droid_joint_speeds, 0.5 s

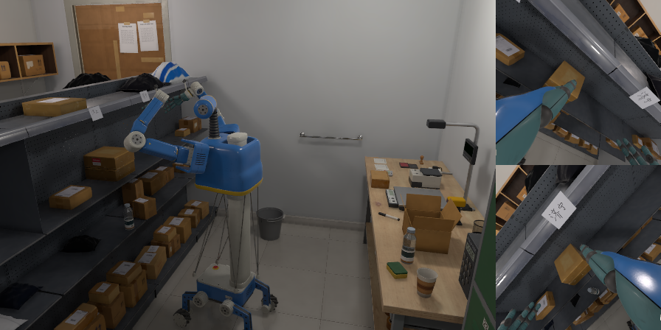R joints 88 69 -17 115 99 -89 145, 437 -73 825, 20 94 -26, 76 -31 -56, 30, tips 56 104 74, 27 144 97, 4 153 102. L joints 96 73 -25 120 98 -89 156, 428 71 824, 34 -90 -26, -70 -43 56, 30, tips 55 -104 74, 27 -144 97, 4 -153 102. Torso joints 666. Base. Camera -1139 1970 1249, 42 -85 -32, -90 -44 -1

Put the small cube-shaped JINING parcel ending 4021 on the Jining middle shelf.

[-0.62, 0.00, -0.02, 0.27, -0.14, 0.31, -0.11, 0.69, 0.000, 0.000, 0.000, 0.000, 0.000, 0.000, 0.000, 0.000, 0.000, -0.57, 0.11, -0.08, 0.37, -0.21, 0.40, 0.10, 0.69, 0.000, 0.000, 0.000, 0.000, 0.000, 0.000, 0.000, 0.000, 0.000, 0.000, 0.000, 0.000, 0.000]
